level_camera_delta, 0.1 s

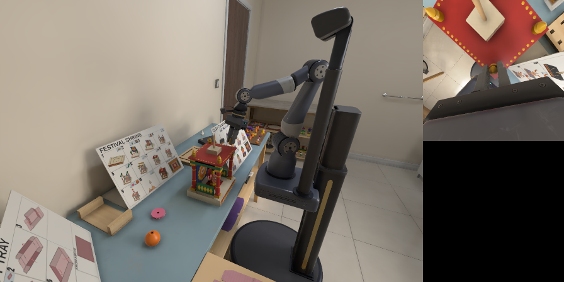R 107 376 899, -22 96 -15, -58 -1 82, 19. Base. Camera 632, 1 39 92, 100 -3 0

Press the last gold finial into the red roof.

R504502502500500500481 B500500500
